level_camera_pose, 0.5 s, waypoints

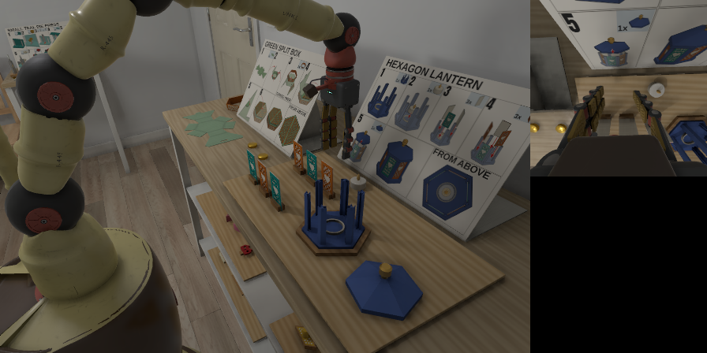R 157 416 808, 0 100 1, 45 0 -89, 60. Camera 496, -4 52 85, 100 8 0
R539604452500600501545500411060

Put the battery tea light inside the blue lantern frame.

R549605430500600500544500410060
